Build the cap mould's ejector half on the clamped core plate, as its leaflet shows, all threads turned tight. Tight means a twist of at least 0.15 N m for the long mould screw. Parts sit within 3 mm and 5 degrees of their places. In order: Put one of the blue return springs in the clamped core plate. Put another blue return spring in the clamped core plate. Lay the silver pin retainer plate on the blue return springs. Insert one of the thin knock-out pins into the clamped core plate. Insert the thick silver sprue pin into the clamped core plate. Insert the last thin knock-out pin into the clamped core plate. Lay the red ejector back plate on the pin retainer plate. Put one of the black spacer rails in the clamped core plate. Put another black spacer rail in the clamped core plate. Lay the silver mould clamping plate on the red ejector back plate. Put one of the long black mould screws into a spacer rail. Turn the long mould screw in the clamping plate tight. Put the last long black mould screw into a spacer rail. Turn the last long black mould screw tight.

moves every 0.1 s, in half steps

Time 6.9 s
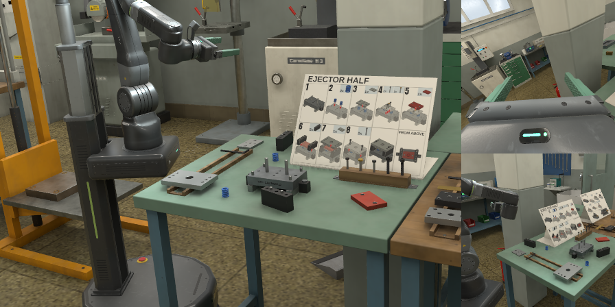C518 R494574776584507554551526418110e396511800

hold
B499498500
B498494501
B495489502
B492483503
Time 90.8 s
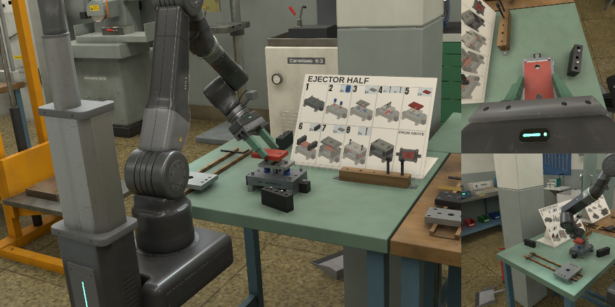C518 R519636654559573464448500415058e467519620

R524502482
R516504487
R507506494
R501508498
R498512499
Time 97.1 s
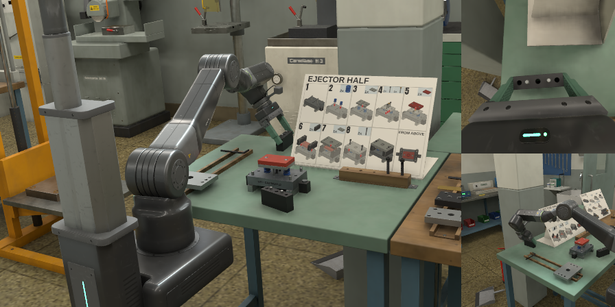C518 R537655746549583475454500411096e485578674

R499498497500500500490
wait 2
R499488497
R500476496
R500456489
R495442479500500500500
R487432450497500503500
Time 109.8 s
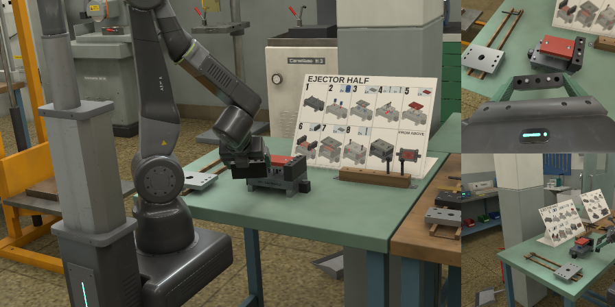C518 R501634631510568573599497489096e452511583

R485466550501436498500
R492466553500436500500
R501466556498436499500
R510468562496436499500
R515470566494436498500
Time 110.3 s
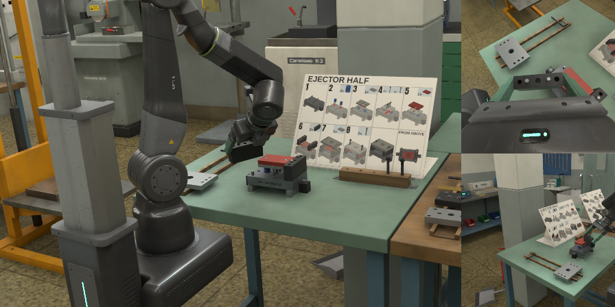C518 R500626645467570563588497548096e462512590

R520482570493438497500
R522502569493440497500
R518536557494452498500
R514560540497468497500
R506558517499484497500
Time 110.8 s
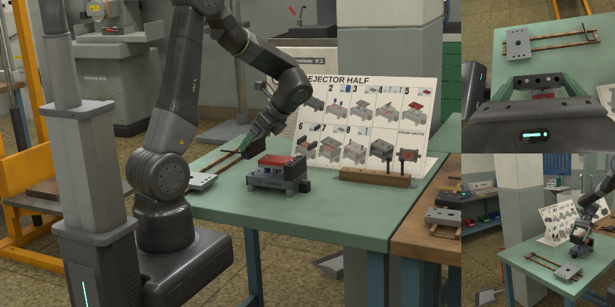C518 R505632662444575535554500584096e480520610

R501542503500496500500
R497520497
R499506497
R499498497
hold
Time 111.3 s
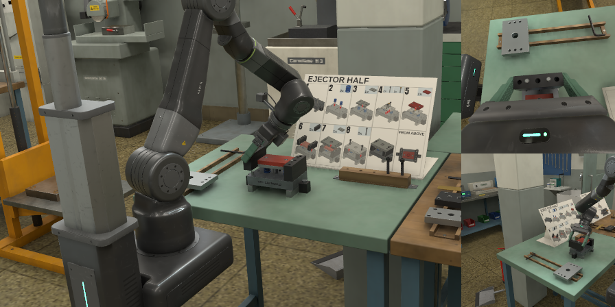C518 R505639663444575534552500585096e485523614

R499496497
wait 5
R497492497
hold
hold
hold
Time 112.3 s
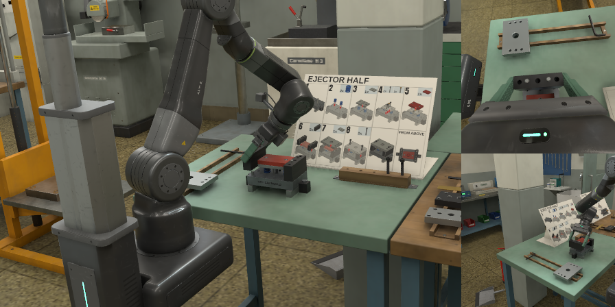C518 R505639662444575534552500585096e485523614

R507500494
R513504490
R510506491
R504508495
R499512497
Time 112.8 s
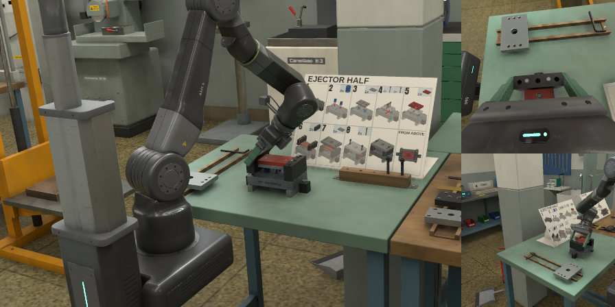C518 R507642661444575535552500585096e487524615

R497514497
hold
R497498497
hold
hold
R499494497500500500500
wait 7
R498498499500500500514
hold
hold
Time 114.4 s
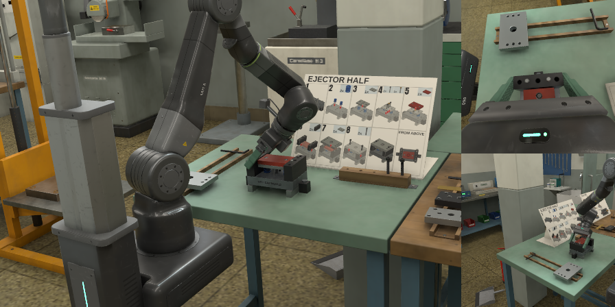C518 R507644661444575534553500585096e488525616

hold
hold
hold
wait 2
R497474497
R488452497
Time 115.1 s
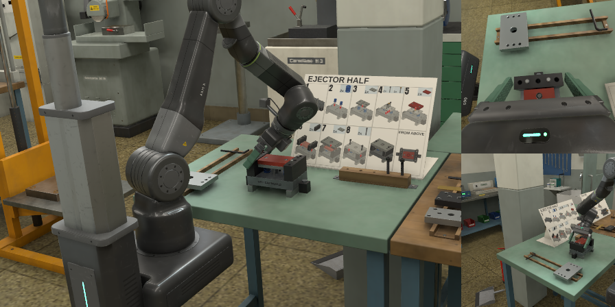C518 R507641661444575535553500585110e487524615

R452446501
R412456504
R388470505
R379488506
R380512509501498503500
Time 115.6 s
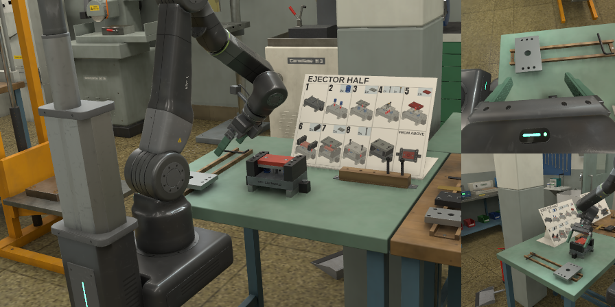C518 R484632662444576535553500585110e468516606

R389536514501496503500
R410558521501496503500
R432570520
R457562515500500500500
R477544510
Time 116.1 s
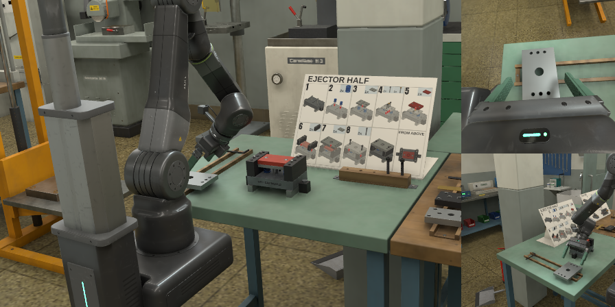C518 R462646667443575533551500586110e467518617

R490522505
hold
R501500498
hold
hold
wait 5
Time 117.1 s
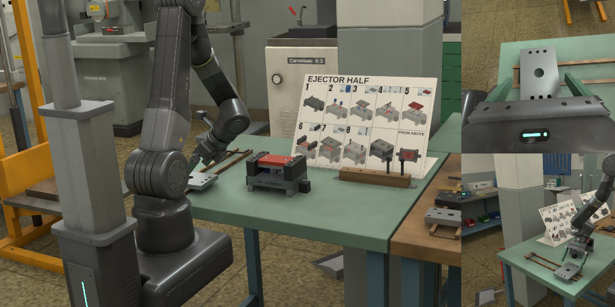C518 R461649667443575534551500586110e468520620

R493510506
R485522511
R480528513
R480526512
R481522510
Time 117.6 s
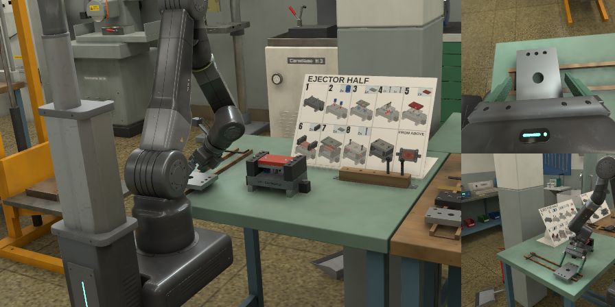C518 R456656670443575533551500586110e469523626

R484516507
R490508503
R498502499
hold
R501498498500500500460
R501498498500500500460
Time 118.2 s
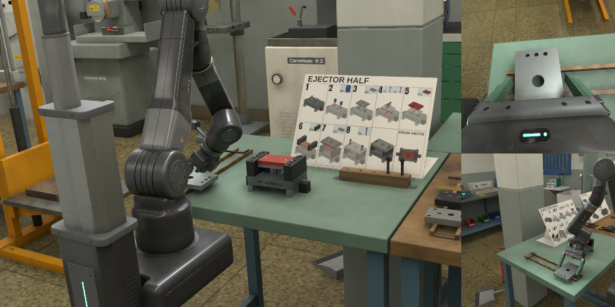C518 R455657671443575533551500586110e469524629

R499500497500500500460
R498500499
R498500499500500500490
R498500499500500500490
R498500499500500500490
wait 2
R498490499
R500478500
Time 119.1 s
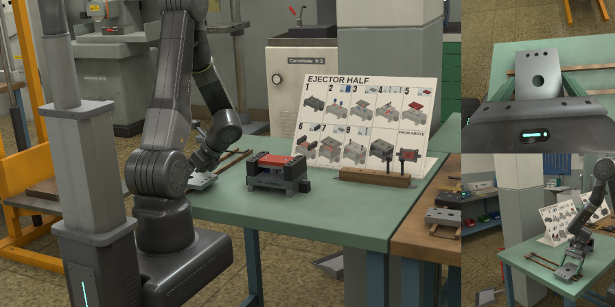C518 R455657671443575533551500586096e469524629

R501456498
R507438494
R529416486504502501500
R555408481
R579418473502504501500
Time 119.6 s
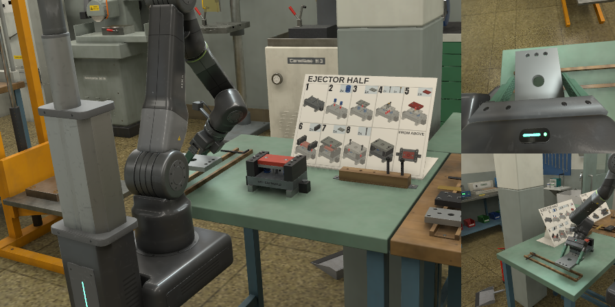C518 R461641669443575534551500586096e463516612

R595436471501506503500
R606454466501508503500
R609464463
R610470462502504501500
R612472462
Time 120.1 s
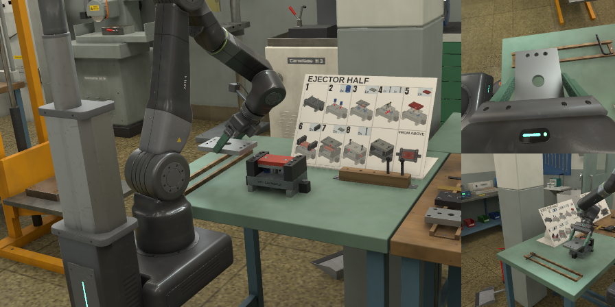C518 R489629660444574537556501583096e470515604

R612474462
R610476460501498498500
R610480460
R610486462502496501500
R600504464502494501500
